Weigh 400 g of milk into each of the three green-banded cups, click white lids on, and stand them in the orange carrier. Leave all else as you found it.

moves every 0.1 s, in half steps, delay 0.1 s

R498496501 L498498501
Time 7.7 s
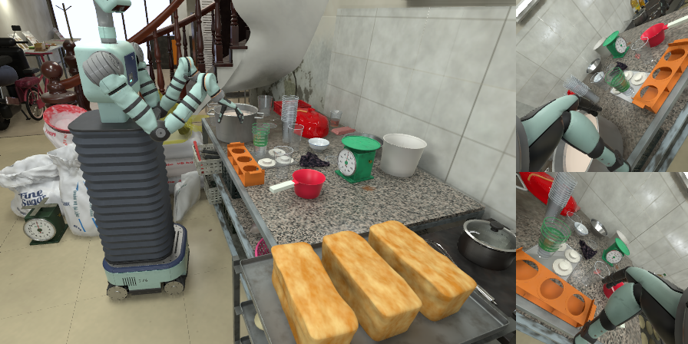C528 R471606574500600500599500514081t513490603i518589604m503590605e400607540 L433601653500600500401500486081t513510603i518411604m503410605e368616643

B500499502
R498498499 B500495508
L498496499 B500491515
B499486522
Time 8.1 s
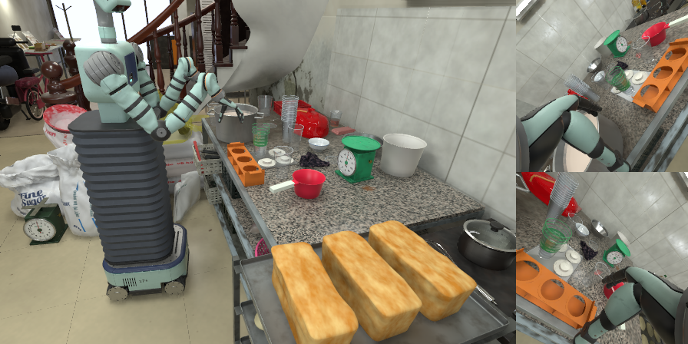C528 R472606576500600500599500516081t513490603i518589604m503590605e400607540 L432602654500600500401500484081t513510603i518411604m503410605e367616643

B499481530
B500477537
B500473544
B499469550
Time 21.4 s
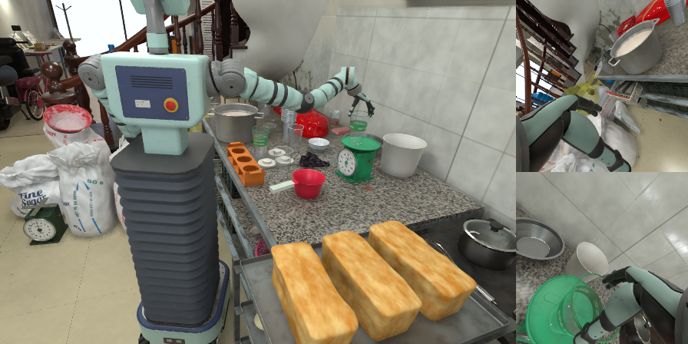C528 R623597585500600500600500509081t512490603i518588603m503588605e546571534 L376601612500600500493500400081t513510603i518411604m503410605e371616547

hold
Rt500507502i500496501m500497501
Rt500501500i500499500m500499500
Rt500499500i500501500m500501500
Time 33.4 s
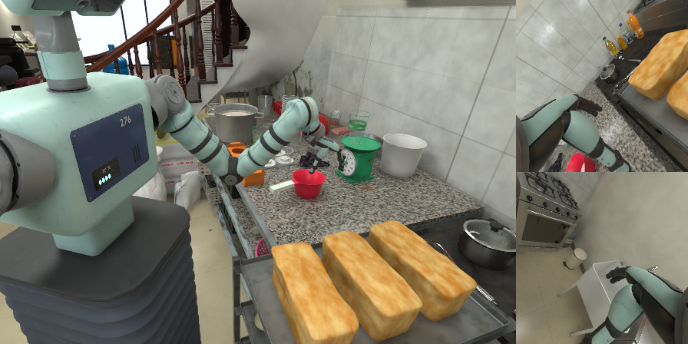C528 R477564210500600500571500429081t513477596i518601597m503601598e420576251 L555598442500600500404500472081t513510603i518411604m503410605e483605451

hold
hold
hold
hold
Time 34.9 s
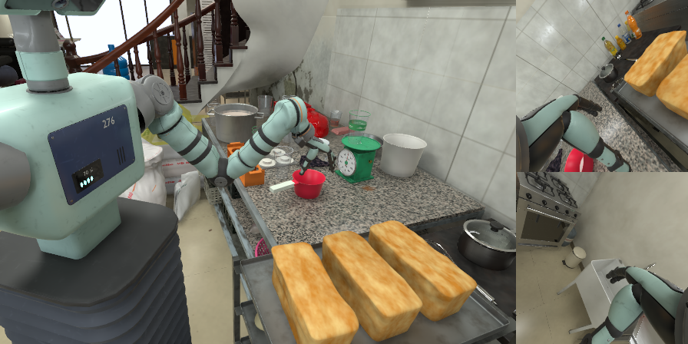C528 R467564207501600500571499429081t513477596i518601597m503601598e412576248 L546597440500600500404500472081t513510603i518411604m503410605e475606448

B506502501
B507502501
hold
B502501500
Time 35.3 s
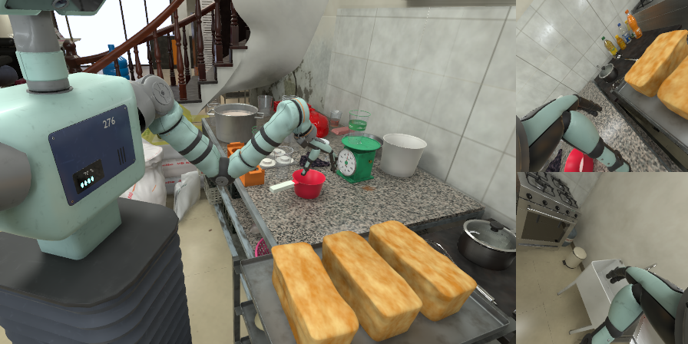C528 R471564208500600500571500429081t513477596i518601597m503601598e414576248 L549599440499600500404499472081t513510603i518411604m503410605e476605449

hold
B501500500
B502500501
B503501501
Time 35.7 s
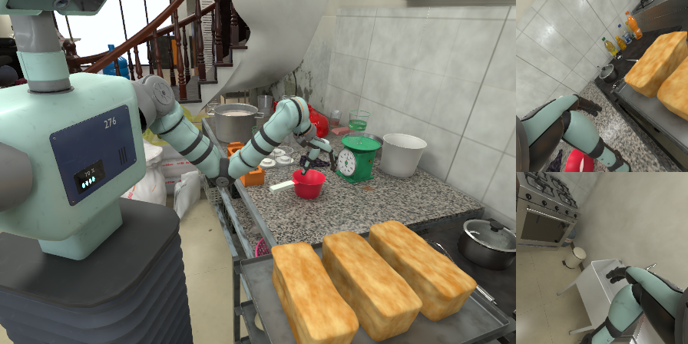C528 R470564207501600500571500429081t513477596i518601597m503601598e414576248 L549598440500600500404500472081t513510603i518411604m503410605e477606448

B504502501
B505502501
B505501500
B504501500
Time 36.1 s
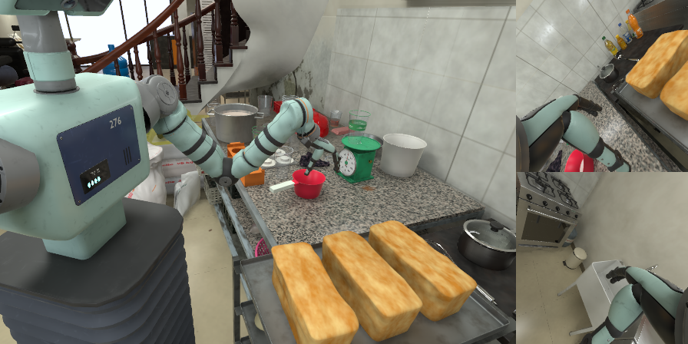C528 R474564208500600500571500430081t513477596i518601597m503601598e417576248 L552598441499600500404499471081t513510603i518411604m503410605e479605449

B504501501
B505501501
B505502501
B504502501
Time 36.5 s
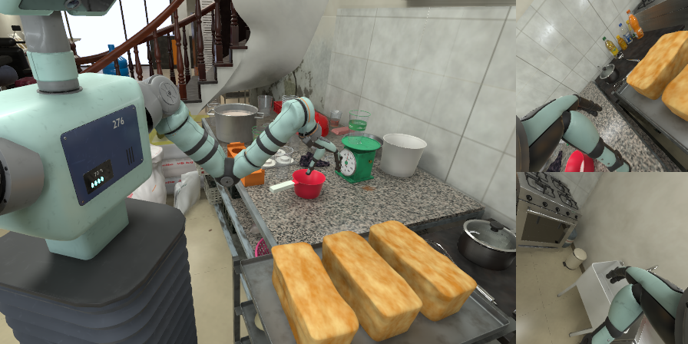C528 R475564208500600500571500430081t513477596i518601597m503601598e419576248 L553598441500600500404500471081t513510603i518411604m503410605e480606449

B503501500
B502500500
B502500500
hold
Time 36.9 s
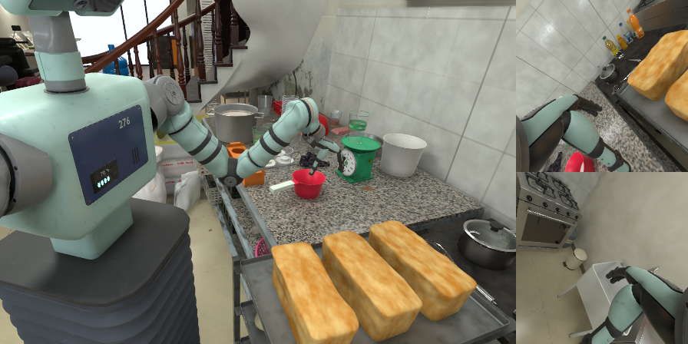C528 R478564208500600500571500430081t513477596i518601597m503601598e421576248 L555598441499600500404499471081t513510603i518411604m503410605e482606449

hold
hold
L497500505499498498500m500501500
L487508520498490492500t500494501i500506501m500506500
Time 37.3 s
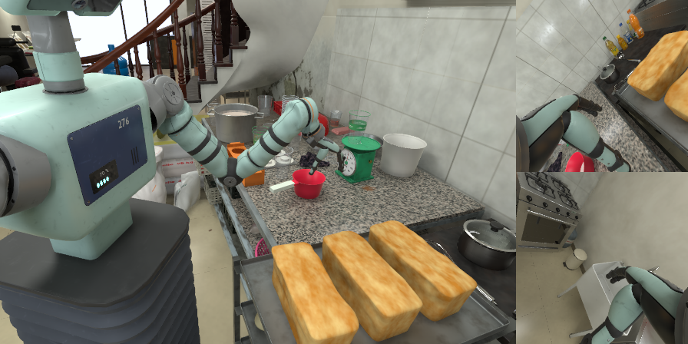C528 R478564208500600500571500430081t513477596i518601597m503601598e421576248 L555598441500600500404500471081t513510603i518411604m503410605e482606449

L472520536494478485500t500489501i500511501m500512500
L459534556489466476500t500489501i500512501m500512500
L451540571490456470500t500488500i500511500m500512500
L448544578489452468500t500496500i500502500m500501500
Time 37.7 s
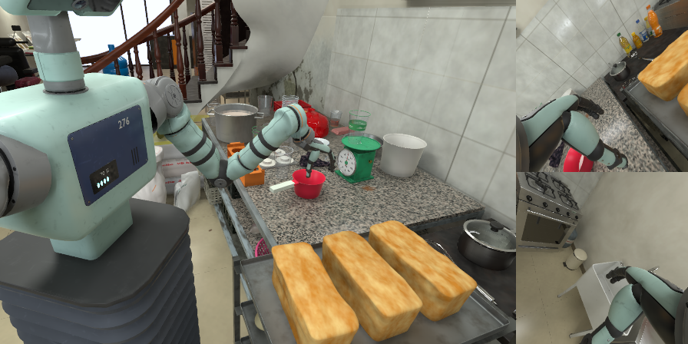C528 R478564208500600500571500430081t513477596i518601597m503601598e421576248 L550603448511599496411509456068t513501605i518421606m503421605e471611455

L453548579489452466500t500482500i500511500m500506500
L458548577489452466500t500497500i500503500m500504500e390514523
L462550576489452466500t500490500i500505500e403510509
L467550579489450466500t500503500i500499500e419510493
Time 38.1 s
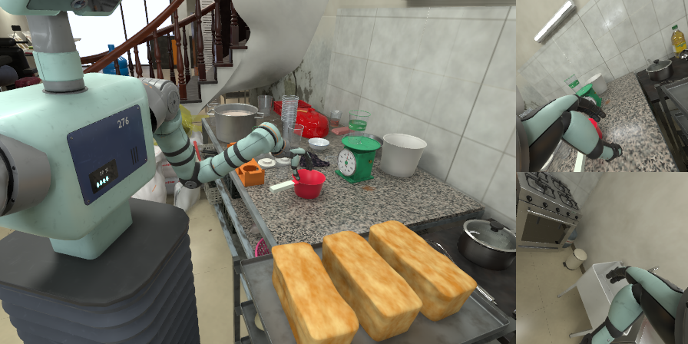C528 R478564208500600500571500430081t513477596i518601597m503601598e421576248 L541613465538593497437523426047t513488605i518431606m504427605e446616462

L472550580489450466500m500501500e437510480
L475548579489452466500e457510470
L482548579489452466500e476512463
L487550582489450466500e495508474
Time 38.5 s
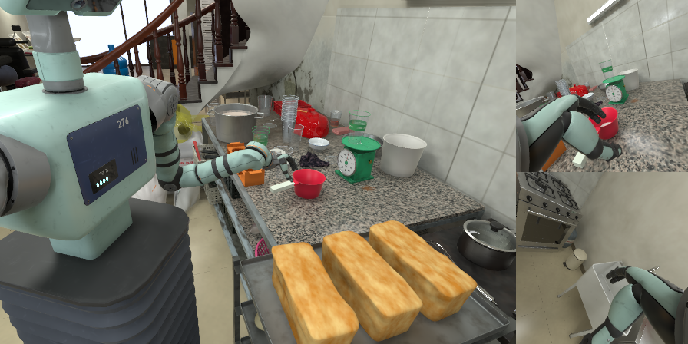C528 R478564208500600500571500430081t513477596i518601597m503601598e421576248 L535624483560580508476527407048t513490605i518430606m504429605e432618458

L493550583489450466500e513504486
L499550583489450466500e532506481
L504550584487450466500e551508474
L507548581487450466500e566504476
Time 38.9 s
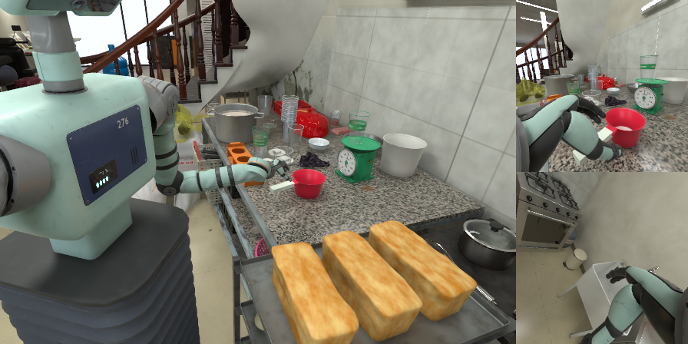C528 R478564208500600500571500430081t513477596i518601597m503601598e421576248 L533635502572564527518519404049t513491605i518430606m504430605e433619454

L510546578489452468500e577500477
L510536561491462475500
L509526541493472483500
L504512522495484491500
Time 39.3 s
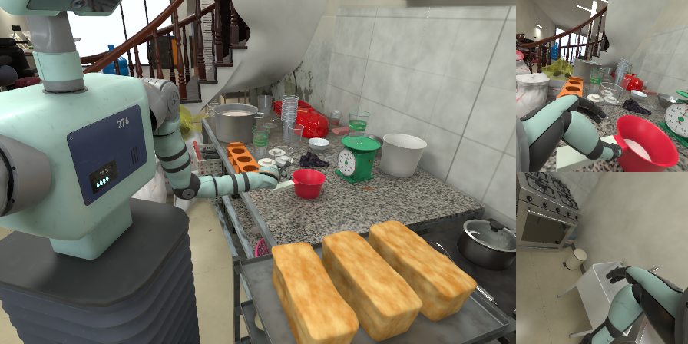C528 R478564208500600500571500430081t513477596i518601597m503601598e421576248 L535645519574549546552504414049t513491605i518430606m504430605e447620450

hold
hold
hold
L501498502
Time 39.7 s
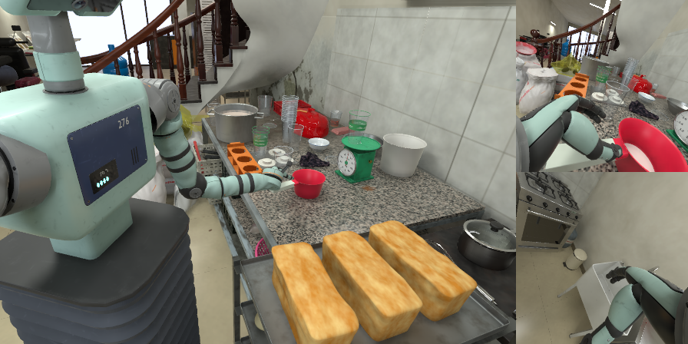C528 R478564208500600500571500430081t513477596i518601597m503601598e421576248 L535646522572547551557500418049t513491605i518430606m504430605e451619450

hold
L504508501500496500500
L514526498500492500500
L516536500500490500500e545492484
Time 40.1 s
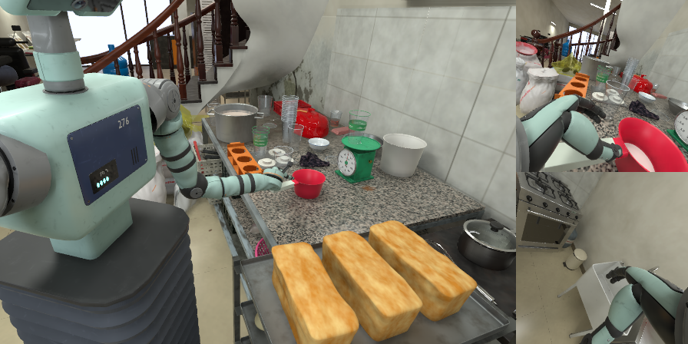C528 R478564208500600500571500430081t513477596i518601597m503601598e421576248 L536647522572547552558500419049t513491605i518430606m504430605e453619450

L513536501499492498500e552492463
L506536500e555490448
L501532502502498499500e566482437
L497528497500498500500e561478442
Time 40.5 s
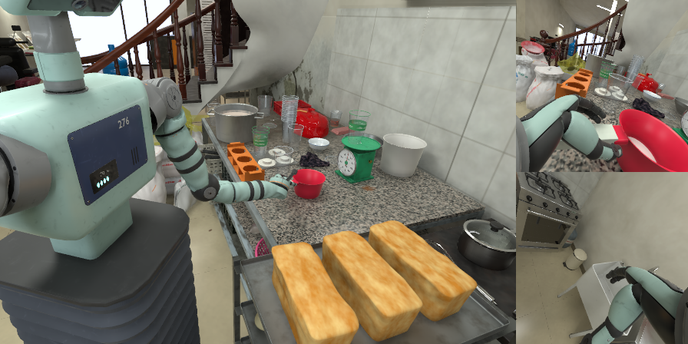C528 R478564208500600500571500430081t513477596i518601597m503601598e421576248 L539656522569546555563500422049t513491605i518430606m504430605e464617443

L498520492496500501500e532488467
L497506497e510496489
hold
hold
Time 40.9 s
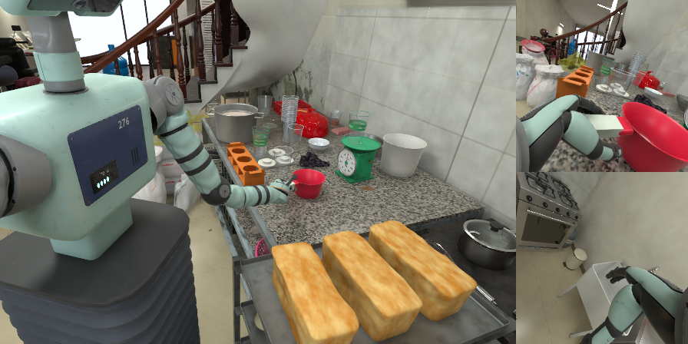C528 R478564208500600500571500430081t513477596i518601597m503601598e421576248 L539660521569547555563499422049t513491605i518430606m504430605e472614435

L499498502
Lt500498500i500502500m500503500
Lt500496500i500504500m500505500
Lm500505500
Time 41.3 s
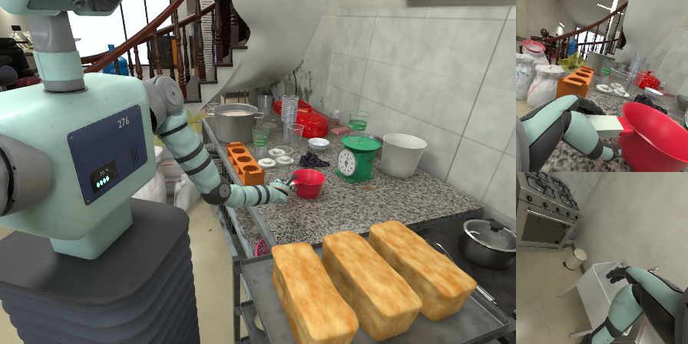C528 R478564208500600500571500430081t513477596i518601597m503601598e421576248 L539660521569547555563499422048t513491605i518430606m504430605e472614435

Lt500496500i500505500m500505500
Lt500496500i500505500m500505500
Lt500496500i500506500m500505500
Lt500495500i500506500m500505500
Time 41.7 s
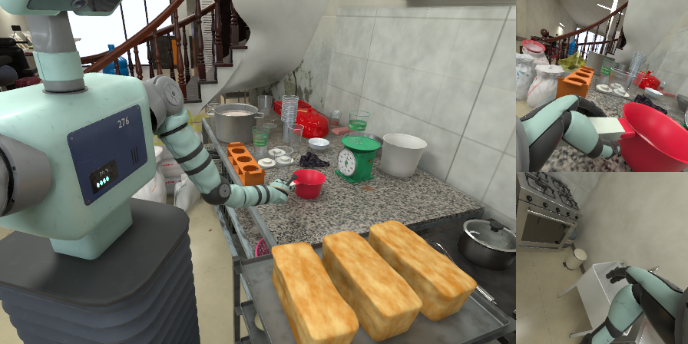C528 R478564208500600500571500430081t513477596i518601597m503601598e421576248 L539660521569547555563499422039t513487605i518435606m504435605e472614435

Lt500495500i500507500m500505500
Lt500495500i500507500m500505500
Lt500499500i500502500m500503500
Lt500492498i500505498m500502499
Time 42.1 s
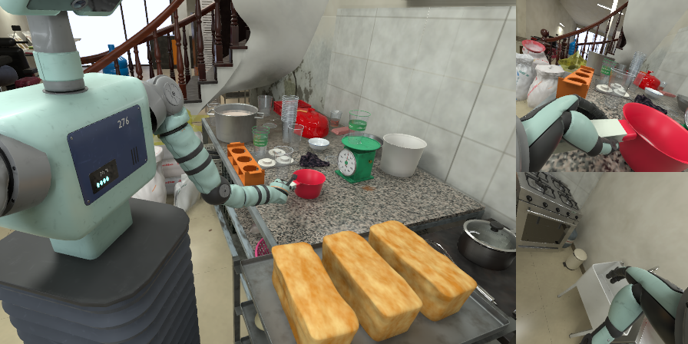C528 R478564208500600500571500430081t513477596i518601597m503601598e421576248 L539660521569547555563499422029t513483605i518442606m504441606e472614435

Lt501484496i500509497m500503498
Lt501479494i500512496m500505498
hold
Li499513496m500506498
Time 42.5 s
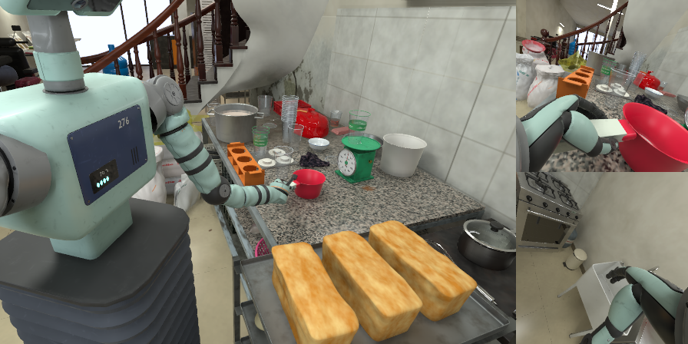C528 R478564208500600500571500430081t513477596i518601597m503601598e421576248 L539660521569547555563499422027t513481605i518442605m503442605e472614435

hold
hold
L499480502
L499462502
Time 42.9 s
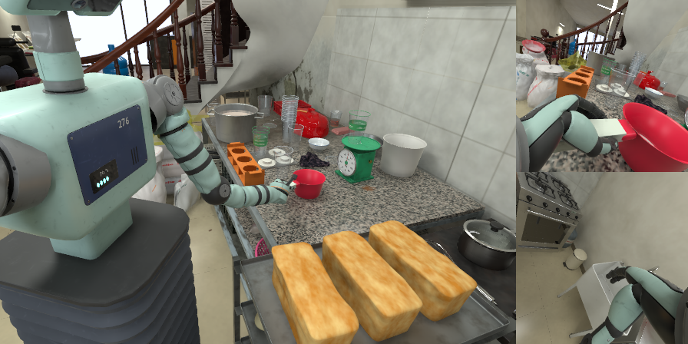C528 R478564208500600500571500430081t513477596i518601597m503601598e421576248 L539660521569547555563499422027t513481604i518442605m503442605e472614435

L498442501
L498422501
L498408501e506494467
L498400501e496502485
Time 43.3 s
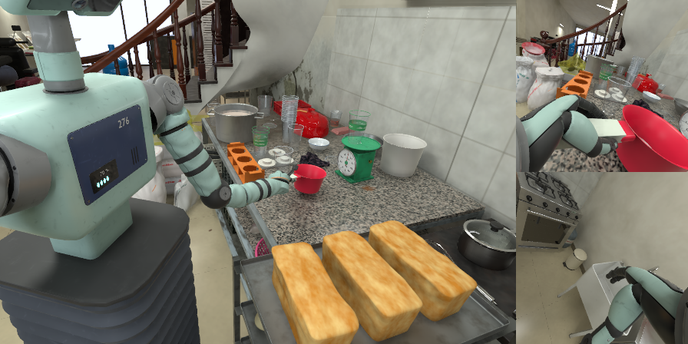C528 R478564208500600500571500430081t513477596i518601597m503601598e421576248 L539648521569547555563499422027t512481604i518442605m503442605e473613428

L499398502502500499500e488508501
L497404503502502499500e489506507
L489412505502508499500e491504505
L481422507502514499500t503481495e487506506
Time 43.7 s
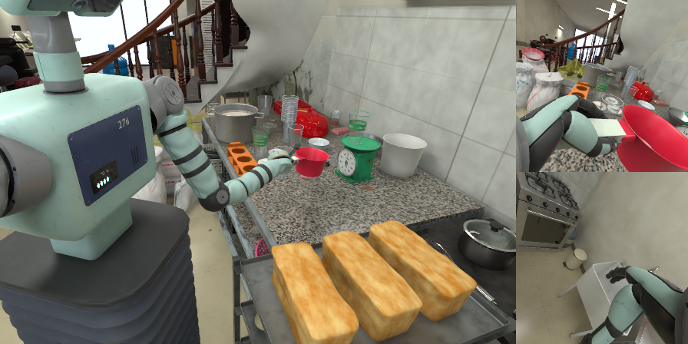C528 R478564208500600500571500430081t513477596i518601597m503601598e421576248 L539629521569547555563500422027t512481604i518442605m503442605e472614427

L470436512499524498500e469516516
L459448515499532498500e449524534
L449460520502540499500e427528553
L445468521502544499500e407526570
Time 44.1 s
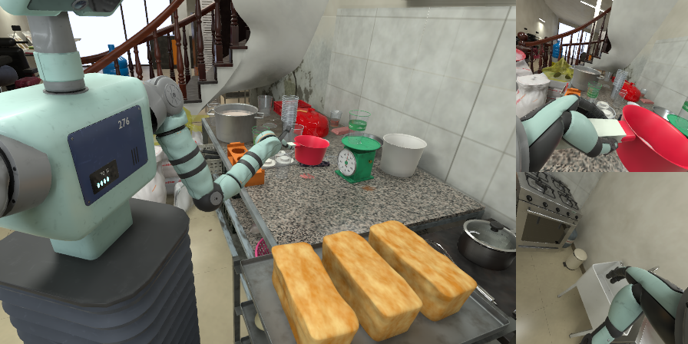C528 R478564208500600500571500430081t513477596i518601597m503601598e421576248 L533612522577548542548499412027t512481604i518442605m503442605e465617431

L444472521499548498500
L442474522499548498500
L445476519499544498500
L453480517499538498500
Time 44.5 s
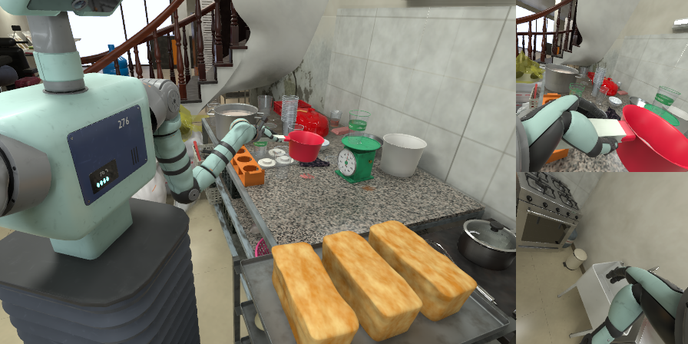C528 R478564208500600500571500430081t513477596i518601597m503601598e421576248 L522606525587548513515500401027t512481604i518442605m503442605e443621448

L464482514500530500500
L476488511498520499500
L488494507498510499500
hold
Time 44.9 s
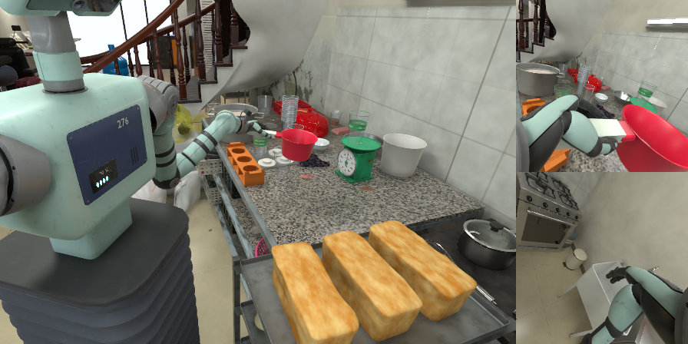C528 R478564208500600500571500430081t513477596i518601597m503601598e421576248 L514603527588548493492500400027t512481604i518442605m503442605e427617461

hold
hold
Lt504481495 B497503501
B488512503
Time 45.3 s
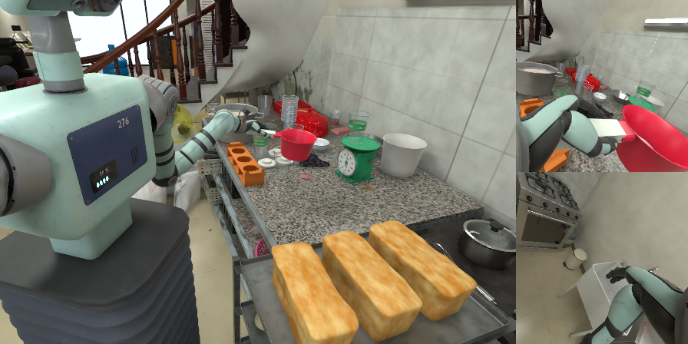C528 R478564208500600500571500430081t513477596i518601597m503601598e421576248 L514603527587548491490500400027t512481604i518442605m503442605e425616463

L495498505499500498500 B478523506
B473529507
B473528507
B480520505
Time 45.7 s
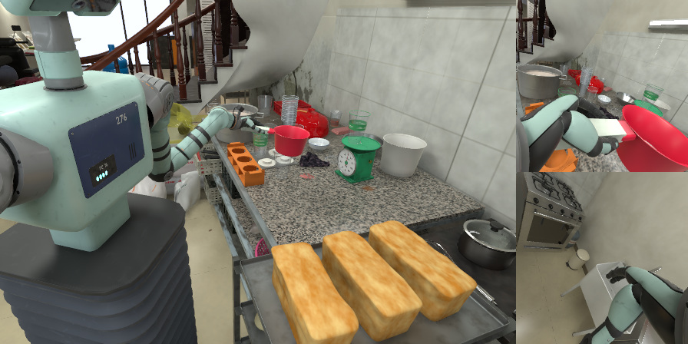C528 R475564218500600500572500431081t513477596i518601597m503601598e417576259 L506602538588548493492500400027t513481605i518442605m503442605e418616473

B491510502
B498506501
B499512503
B498521504
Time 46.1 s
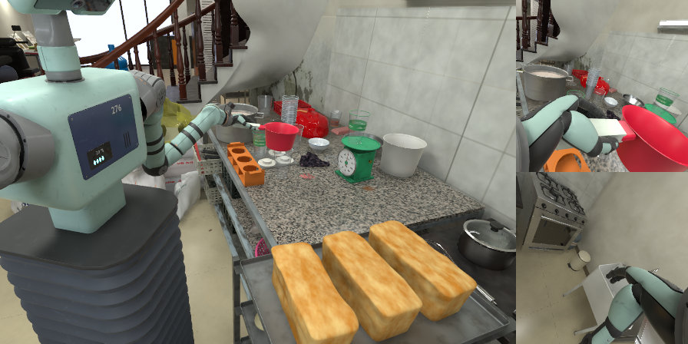C528 R471563229500600500573499432081t513477596i518601597m503601598e415576266 L499603548588547493493500400027t513481605i518442605m503442605e414616480

B497529505
B496538507
B494546509
B493552510
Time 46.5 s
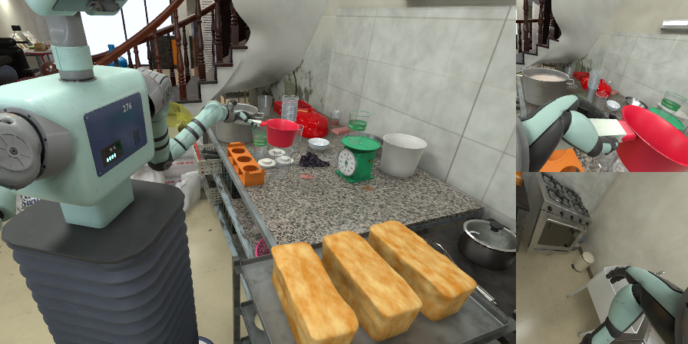C528 R477564240500600500574500433081t513477596i518601597m503601598e418576279 L499602561588547495494500400027t513481605i518442605m503442605e413616493

B493557511
B493561511
B493564512
Lt501481495 B492567513
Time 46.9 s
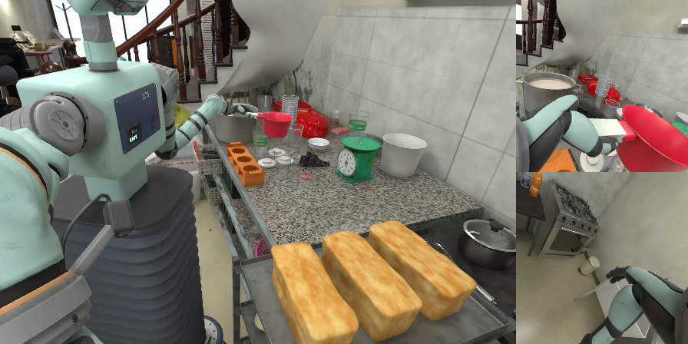C528 R484564268500600500576500435081t513477596i518601597m503601598e424576304 L496602589588547498498500400027t513481605i518442605m503442605e412616518

B492568513
B492568513
B492566512
B492563512
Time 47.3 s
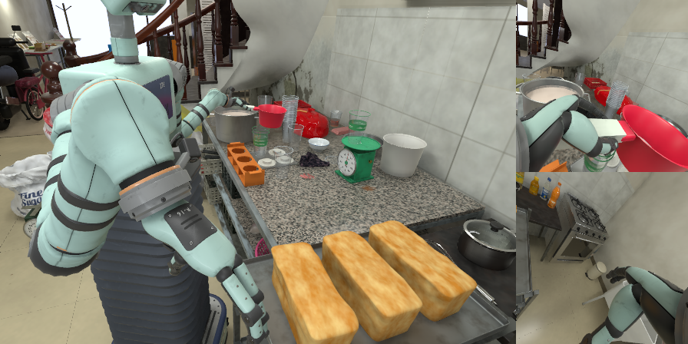C528 R492563302500600500579500438081t513477596i518601597m503601598e431576335 L491603623588547501502500400027t512481604i518442605m503442605e410616548

B493559511
B494554510
B494548509
B495541508
